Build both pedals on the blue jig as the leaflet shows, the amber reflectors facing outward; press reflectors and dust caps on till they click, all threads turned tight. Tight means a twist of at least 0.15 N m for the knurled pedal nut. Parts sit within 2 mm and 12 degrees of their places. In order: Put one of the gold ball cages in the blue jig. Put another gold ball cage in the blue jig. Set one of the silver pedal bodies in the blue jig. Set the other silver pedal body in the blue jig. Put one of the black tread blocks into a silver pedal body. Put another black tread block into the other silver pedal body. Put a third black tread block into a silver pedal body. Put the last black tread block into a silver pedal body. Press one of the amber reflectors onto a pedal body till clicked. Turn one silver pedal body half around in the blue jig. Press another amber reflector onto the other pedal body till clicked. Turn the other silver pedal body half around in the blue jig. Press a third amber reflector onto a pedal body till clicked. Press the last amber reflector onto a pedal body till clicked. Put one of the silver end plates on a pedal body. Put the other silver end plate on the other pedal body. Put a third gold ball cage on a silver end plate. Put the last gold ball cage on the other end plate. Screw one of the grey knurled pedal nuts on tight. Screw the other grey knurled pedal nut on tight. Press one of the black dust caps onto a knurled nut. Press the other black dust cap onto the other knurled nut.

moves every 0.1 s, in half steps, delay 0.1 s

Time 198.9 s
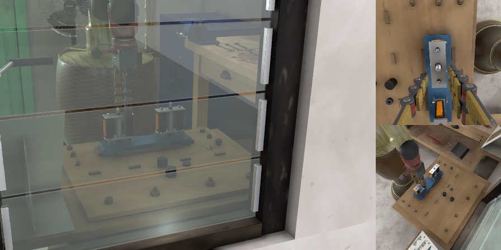C520 R458611592501600499460501592037e441464658

R587468514500490500500
R611482514500486500500
R615486513500486500500
R613484515500486498500
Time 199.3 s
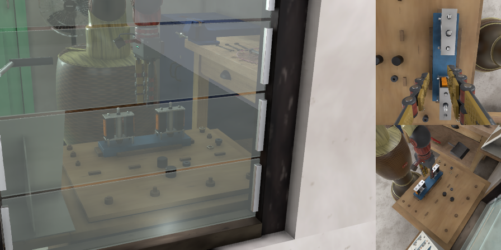C520 R476605594500600499453501588033e446461662

R613486515500486498500
R611496516500486498500
R609512514500486498500
R601536511500486498500
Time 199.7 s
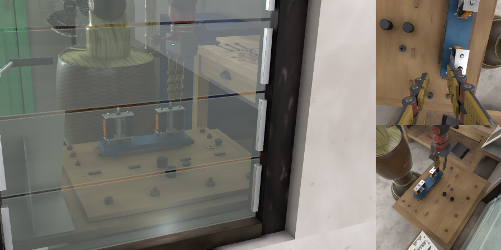C520 R500604597499600499445501584033e456463662

R591558510500488496500
R569582510500492496500
R547594507500494496500
R526596505
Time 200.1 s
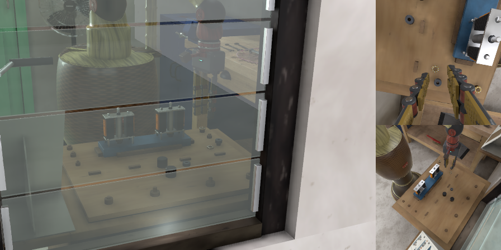C520 R518617598499600499439500579033e469471656

R512584501498498498500
R502560500
R498538502
R496518502
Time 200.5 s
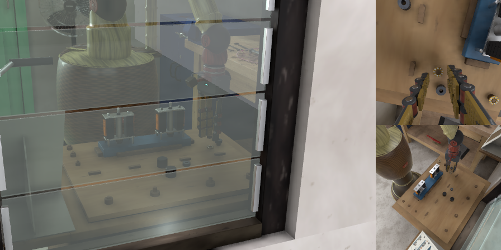C520 R521633598500600499438501578033e477481649

hold
hold
R498496500
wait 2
R498510500500500498500
